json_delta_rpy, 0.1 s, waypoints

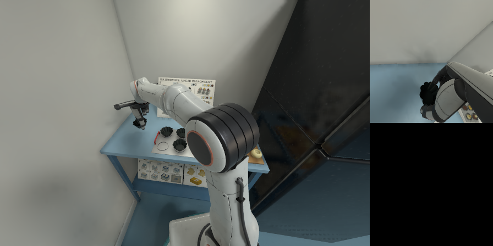R 651 308 968, 0 1 -100, 91 40 1, 42, tips 21 21 177, 21 107 178, 9 62 102, -14 57 91, -30 56 82. Base. Head -10 39. Camera 26 143 1441, 76 -14 -63, -17 -98 0

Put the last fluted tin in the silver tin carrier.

{"arm": {"position": {"x": -53.8, "y": -54.1, "z": -5.0}, "rotation": {"roll": -0.7, "pitch": 0.8, "yaw": -2.5}, "grip": 0.29, "thumb": {"thumb_x": 0.0, "thumb_y": 2.3, "thumb_z": -0.1}, "index": {"index_x": 0.1, "index_y": -2.1, "index_z": -0.1}, "middle": {"middle_x": 0.0, "middle_y": 0.1, "middle_z": 0.3}, "ring": {"ring_x": -0.1, "ring_y": -0.2, "ring_z": 0.3}, "little": {"little_x": 0.7, "little_y": 0.0, "little_z": 1.3}}}
